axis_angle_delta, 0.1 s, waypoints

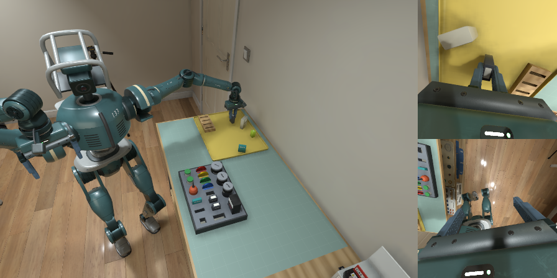R 355 -218 455, 0 0 -100, 0 -100 0, 110. L 197 764 78, 0 0 -100, -32 -95 0, 19. Base. Camera 1002 -220 984, -54 52 -66, 68 73 2

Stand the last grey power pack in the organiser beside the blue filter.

right position: 0.0 0.0 0.0
left position: 4.0 -6.0 3.1; rotation: -0.01 0.00 1.00 9.9; gripper: 1.4
base: 0.0 0.0 0.0
